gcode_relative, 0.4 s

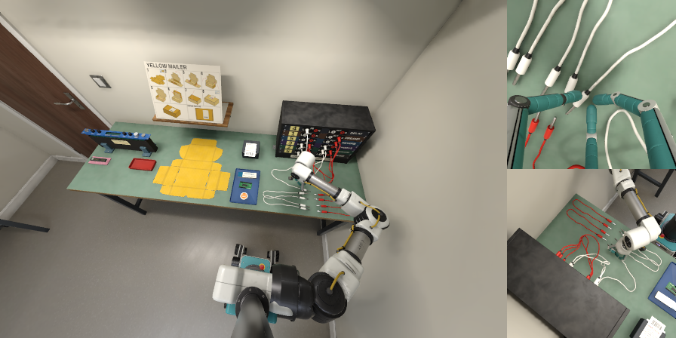R 579 -226 865, 2 -17 -98, 100 1 2, 14, tips 0 -22 200, 8 4 200, -7 5 199. Base. Camera 77 3 1859, 50 8 -86, 16 -99 0

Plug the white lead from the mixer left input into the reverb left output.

G91 G1 X1.2 Y0.1 Z-17.3 A0.1 B0.1 C-7.8 S14.1
